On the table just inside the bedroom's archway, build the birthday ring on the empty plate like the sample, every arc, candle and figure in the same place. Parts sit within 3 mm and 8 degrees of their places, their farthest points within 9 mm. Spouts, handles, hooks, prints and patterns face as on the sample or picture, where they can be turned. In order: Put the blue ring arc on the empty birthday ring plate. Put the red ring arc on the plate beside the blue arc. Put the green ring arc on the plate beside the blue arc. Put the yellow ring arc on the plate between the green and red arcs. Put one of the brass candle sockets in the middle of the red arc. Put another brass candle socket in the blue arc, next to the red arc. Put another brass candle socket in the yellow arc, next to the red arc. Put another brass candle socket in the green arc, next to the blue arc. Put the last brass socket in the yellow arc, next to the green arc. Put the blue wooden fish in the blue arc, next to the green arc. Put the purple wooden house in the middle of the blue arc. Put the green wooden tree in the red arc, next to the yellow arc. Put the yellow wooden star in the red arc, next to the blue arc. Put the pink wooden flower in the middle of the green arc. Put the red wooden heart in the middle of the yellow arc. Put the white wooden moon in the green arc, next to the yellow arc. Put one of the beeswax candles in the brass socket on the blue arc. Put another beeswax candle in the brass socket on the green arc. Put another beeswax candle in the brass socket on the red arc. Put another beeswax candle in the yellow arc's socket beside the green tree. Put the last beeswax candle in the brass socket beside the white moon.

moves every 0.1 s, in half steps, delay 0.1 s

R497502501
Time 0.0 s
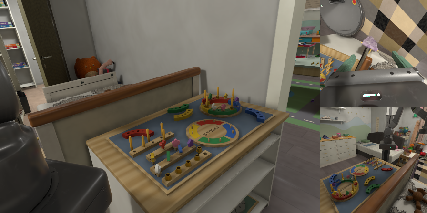C523 R354531389500600500405500531110e394414334

B497497500
B489489500
R499502497 B479478500
B470468500
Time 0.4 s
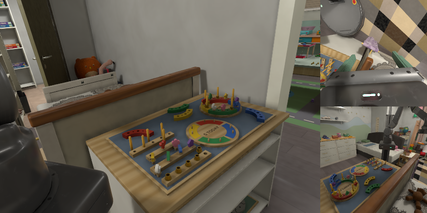C523 R356531386500600500405500531110e396414332

B464462500
B461459500
B461459500
B464462501
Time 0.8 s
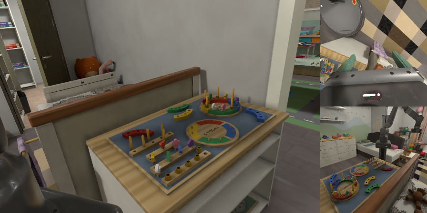C523 R368531361500600500405500531110e409413307

B469469501
B478477500
B488487500
B497493500
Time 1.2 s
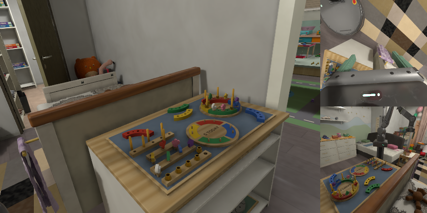C523 R376531348500600500405500531110e417413294

B502489500
B505477500
B506463500
B507452500
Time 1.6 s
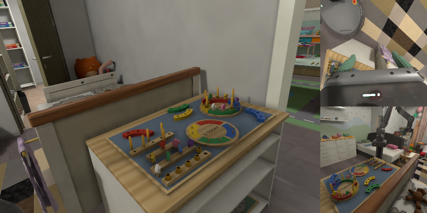C523 R382531348500600500405500531110e422413294

B509445500
B510441500
B510440500
B510442500
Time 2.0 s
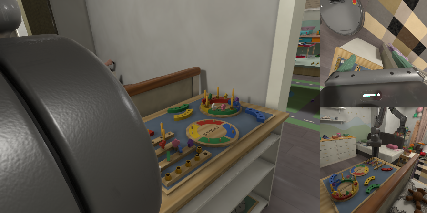C523 R407532345500600500405500531110e446413290

B509446500
B507453500
B505464500
B504477500
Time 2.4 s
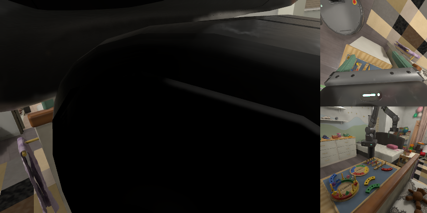C523 R432531340500600500405500531110e474412285

B502490500
B504496500
B510493500
B519486500
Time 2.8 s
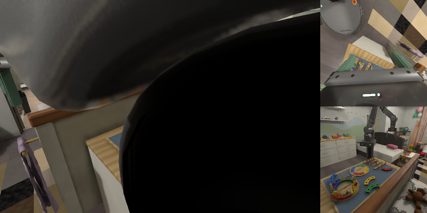C523 R435531341500600500405500531110e478412286

B528479500
B535474500
B541470499
B546467499
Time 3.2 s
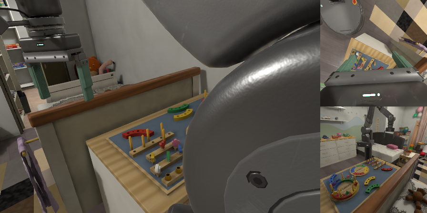C523 R450531352500600500405500531110e494412296

B550464500
B552462500
B553461500
B553461500
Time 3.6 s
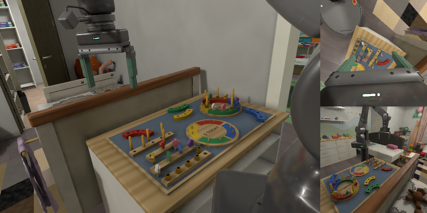C523 R470531367500600500405500531110e510412309

B551463500
B548466499
B543469499
B537473500
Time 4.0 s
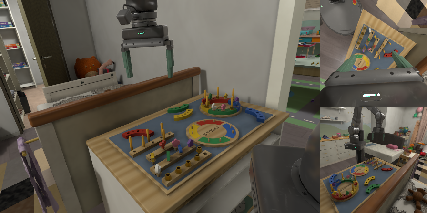C523 R495531385500600500405500531110e537412329

B530477500
B523483500
B515489500
hold
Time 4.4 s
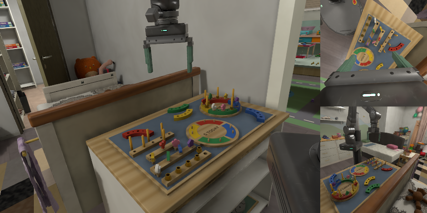C523 R506531393500600500405500531110e548412336

hold
hold
hold
hold
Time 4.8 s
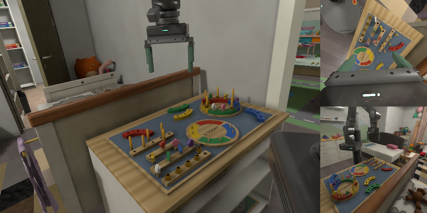C523 R505531392500600500405500531110e548412336

hold
hold
R520502510500494500500
R539504522500490500500
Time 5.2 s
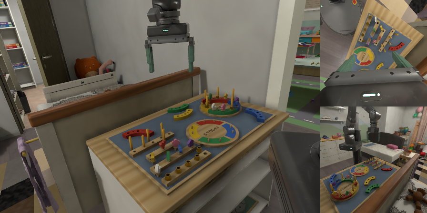C523 R506531393500600500405500530110e548412336

R555506530500488500500
R565506536500488500500
R575508545500488500500
R582508547500488500500
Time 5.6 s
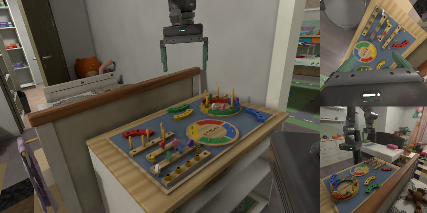C523 R518533400500600500402500521110e552412340

R584510548500490500500
R584510548503490499500
R583510550503488499500
R584508548500488500500
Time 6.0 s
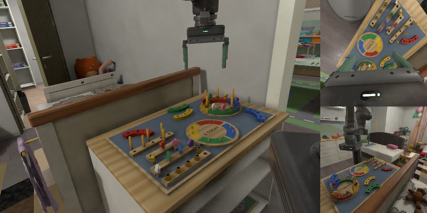C523 R539536413500600500401500512110e559413348

R584508548500488500500
R584508548501488498500
R584510548501488498500
R584510548501488498500
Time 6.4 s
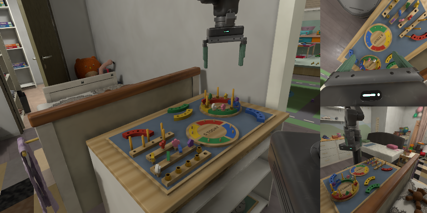C523 R557538424500600500400500502110e564416356

R584508548501488498500
R582508547502488501500
R577508543502490501500
R569508538501490498500
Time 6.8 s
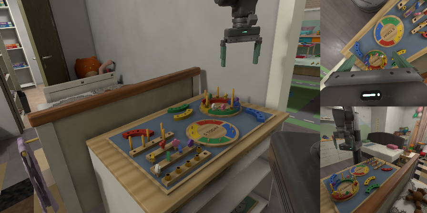C523 R573540433499600500400499494110e570419363

R555504530501488498500
R542504523500488500500
R525500512
hold
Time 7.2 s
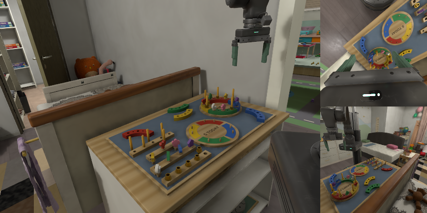C523 R585541440499600499401499486110e575422370

R499498497
hold
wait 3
R500498496
hold
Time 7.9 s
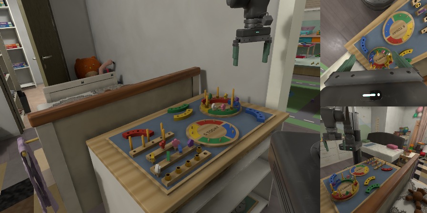C523 R585541440500600500401500486110e575422370

hold
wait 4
R509512504500500500460
R518530509500500500460
R525550514500500500460
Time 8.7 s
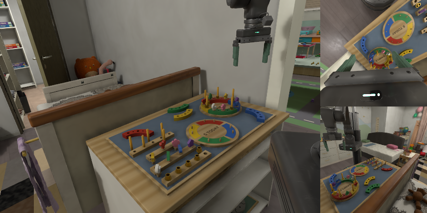C523 R586543440500600499401500486110e576424372

R527564513
R530578516
R532584517503500499460
R533588515503500499473
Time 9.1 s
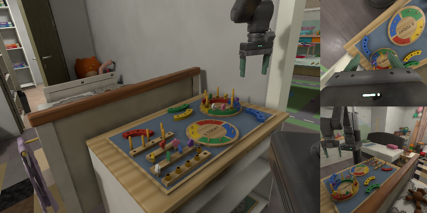C523 R592559444500600499401500486061e579434384

R530588516
R530586516
R530584516
R526576515
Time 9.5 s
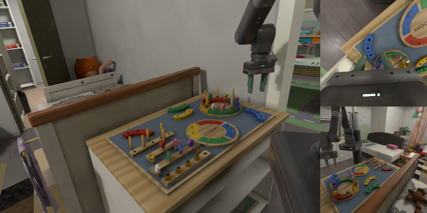C523 R598576447500600500401500486044e582444393

R523566511
R518550509
R513536505
R506520502
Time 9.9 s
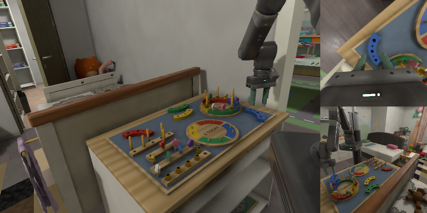C523 R603591450500600500401500486044e585456402

R503510499
R501504498
R501504498
hold
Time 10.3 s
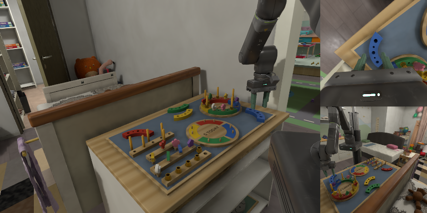C523 R604595451500600500401500486044e585458404

hold
hold
R500512500
R500524500500498500500
R500530500
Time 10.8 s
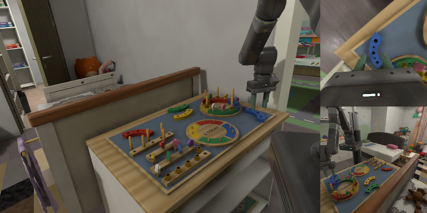C523 R604596451500600500401500486044e585459404

R500528500
R501522498
R501516498
hold
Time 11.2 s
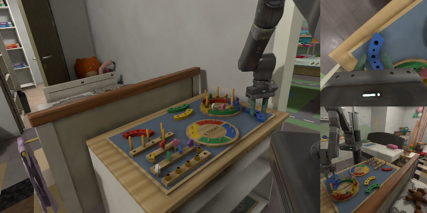C523 R604602451500600500401500485044e586464407

hold
R501498498500500500460
R501500498500500500460
R501500498500500500460
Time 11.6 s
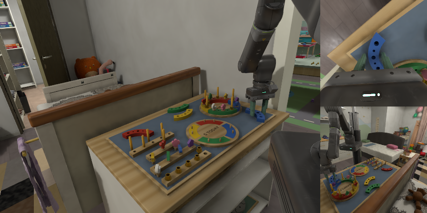C523 R604604451500600500401500485044e586465407

hold
R500498500500500500460
R500498500500500500490
R501498498500500500490
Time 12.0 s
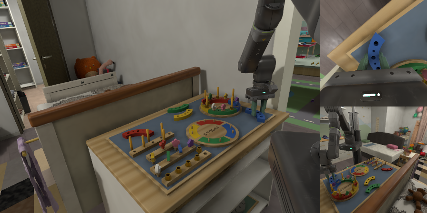C523 R604604451500600500401500485031e586465407

R499498497500500500490
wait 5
R501480498
R501460498
R501442498
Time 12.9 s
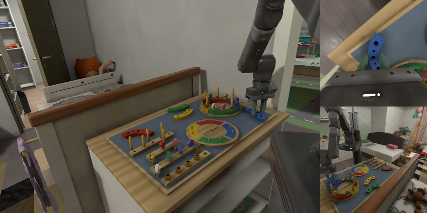C523 R604602451500600500401500485031e585464407

R501432498
R500418500
R497410497
R481420482500502500500
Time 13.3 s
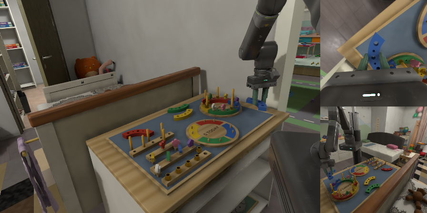C523 R604585451500600500401500485031e585450398

R463440468
R443470454500504500500
R430496442499508502500
R425510438499512502500
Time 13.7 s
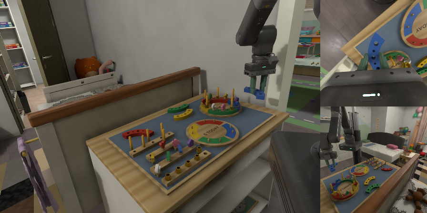C523 R594575443500600500401500488031e578440391

R425514438500514500500
R425516438500514500500
R427518439500514500500
R432526443499514502500
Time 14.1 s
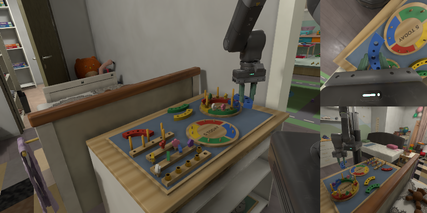C523 R578578430500600500400500499031e567438387

R439538448499512502500
R453548460500512500500
R468552472500510500500
R485548483499508502500
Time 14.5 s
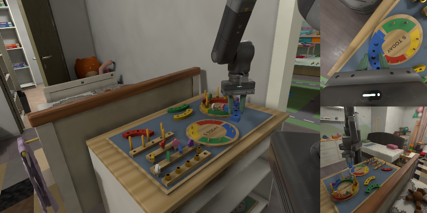C523 R566588420501600500400501508031e557443390

R495538491
R499522497502502501500
R501510498
R501506498
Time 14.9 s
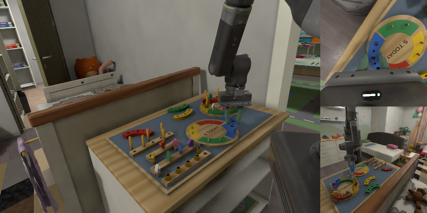C523 R564595419500600500401500511031e555448393

R501504498
hold
hold
R503498499
hold
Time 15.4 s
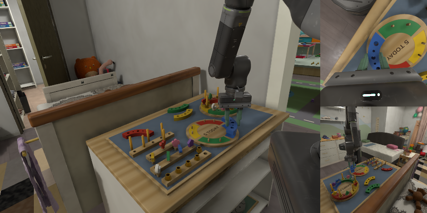C523 R564596419500600500401500511031e555449393

R501500498
R503502499500502500500
R503506499
R503508499
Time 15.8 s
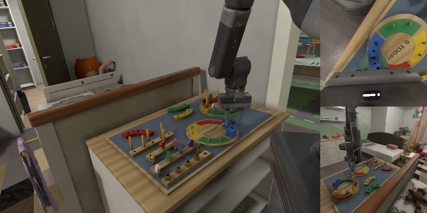C523 R564597419500600500401500512031e555450394

R501508498
R501508498
R501508498
R501510498
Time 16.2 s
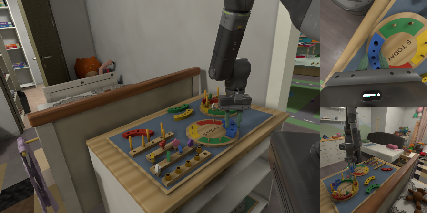C523 R564599419500600500401500512031e555451395

R501512498
R501514498
R501516498
R503516499
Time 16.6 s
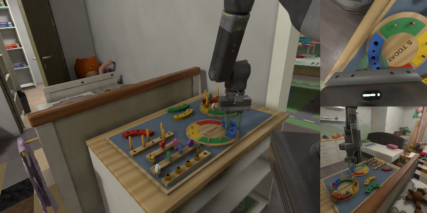C523 R564600419500600500401500512031e554453396

R503514499
hold
hold
R501508498
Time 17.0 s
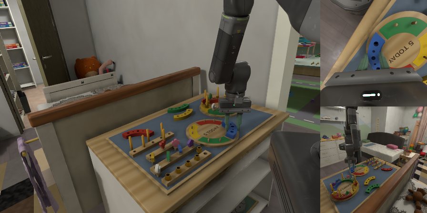C523 R564601419500600500401500512031e554454397

hold
R501504498
R501500498
R501498498500500500514
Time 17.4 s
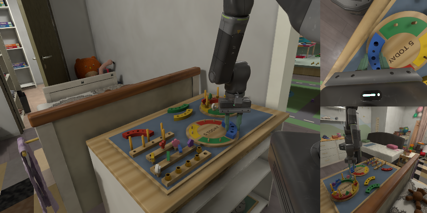C523 R564601419500600500401500512031e554454397

hold
hold
hold
hold
hold
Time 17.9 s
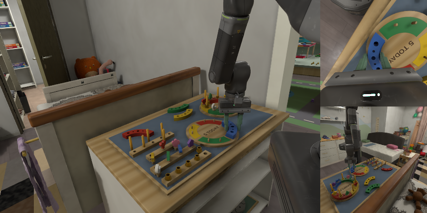C523 R564601419500600500401500512045e554454397

R501486498
R501466498
R492450499500494500500
R476444501500484500500
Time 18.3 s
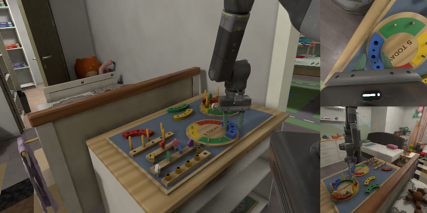C523 R564598419500600500401500512045e555451395

R458454503500476500500
R440470504500470500500
R431482505500466500500
R427488506500466500500
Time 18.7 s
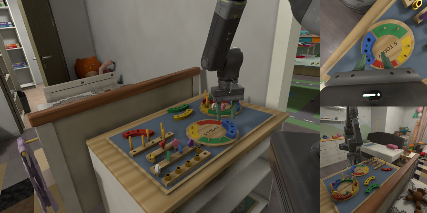C523 R555589420500600500400500495045e550443388

R427490506500466500500
R427492506499464502500
R429492506499462502500
R429492506500464500500
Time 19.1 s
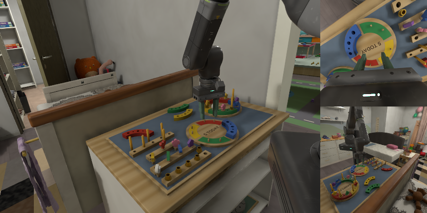C523 R537586422500600500406500465045e539444383

R427492506502464501500
R427492506502462501500
R429492504500462500500
R429494506499462502500
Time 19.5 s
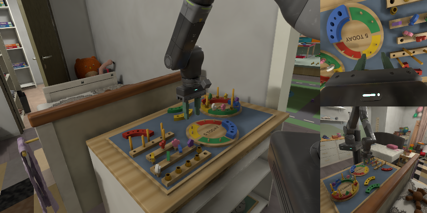C523 R521585424501600500420501440045e531446379

R427494506499462502500
R427492506500462500500
R427492506500462500500
R429492506500464500500
